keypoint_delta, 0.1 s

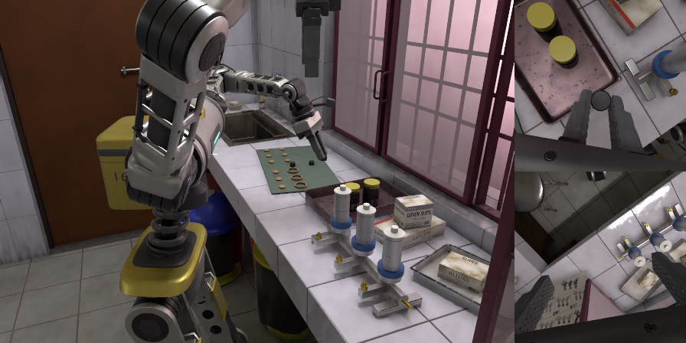R 81 110 689, 0 100 0, 6 0 100, 110. L 179 461 1181, 39 90 -18, -42 0 -91, 21. Base. Camera 1506, -1 40 92, 100 4 0

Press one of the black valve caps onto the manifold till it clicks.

R500500500 L510500449501500503495500482 B500500500
